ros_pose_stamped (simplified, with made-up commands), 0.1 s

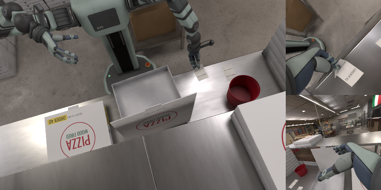R 451 -96 1411, 15 89 -44, 99 -12 10, 81, tips 13 -10 103, 18 89 104, 3 90 105, -11 90 102. L 423 421 932, 73 3 -69, 69 -2 73, 0, tips 13 -31 106, 18 -42 105, 4 -39 105, -10 -39 102. Camera 985 106 2057, -40 -2 -92, 25 96 -13
right_pose: {position: {x: 0.4513, y: -0.0965, z: 1.4107}, orientation: {x: -0.616, y: -0.583, z: -0.423, w: 0.320}}
right_gripper: {position: 0.0806}
right_thumb: {thumb_x: 0.0125, thumb_y: -0.0103, thumb_z: 0.1033}
right_index: {index_x: 0.0178, index_y: 0.0890, index_z: 0.1043}
right_middle: {middle_x: 0.0033, middle_y: 0.0896, middle_z: 0.1053}
right_ring: {ring_x: -0.0106, ring_y: 0.0899, ring_z: 0.1022}
left_pose: {position: {x: 0.4235, y: 0.4207, z: 0.9323}, orientation: {x: 0.652, y: 0.647, z: 0.292, w: 0.267}}
left_gripper: {position: 0.0000}
left_thumb: {thumb_x: 0.0130, thumb_y: -0.0314, thumb_z: 0.1056}
left_index: {index_x: 0.0178, index_y: -0.0416, index_z: 0.1053}
left_middle: {middle_x: 0.0035, middle_y: -0.0390, middle_z: 0.1055}
left_ring: {ring_x: -0.0104, ring_y: -0.0387, ring_z: 0.1024}

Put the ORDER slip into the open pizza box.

right_pose: {position: {x: 0.4513, y: -0.0965, z: 1.4107}, orientation: {x: -0.615, y: -0.583, z: -0.423, w: 0.320}}
left_gripper: {position: 0.0001}
left_thumb: {thumb_x: 0.0131, thumb_y: -0.0414, thumb_z: 0.1026}
left_index: {index_x: 0.0168, index_y: -0.0376, index_z: 0.1043}
left_middle: {middle_x: 0.0035, middle_y: -0.0360, middle_z: 0.1045}
left_ring: {ring_x: -0.0103, ring_y: -0.0390, ring_z: 0.1023}
